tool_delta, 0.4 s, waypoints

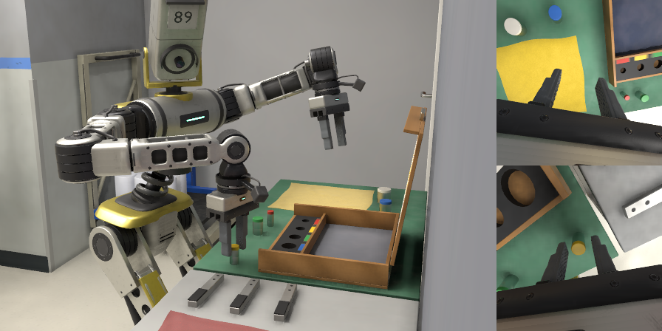R -32 447 1080, 0 100 1, -62 0 -78, 36. L 217 300 1393, 16 97 -17, -65 -2 -76, 52. Base. Camera 485, 0 25 97, 100 0 0

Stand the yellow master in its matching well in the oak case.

R501499494500501500464 L511418554499516507500
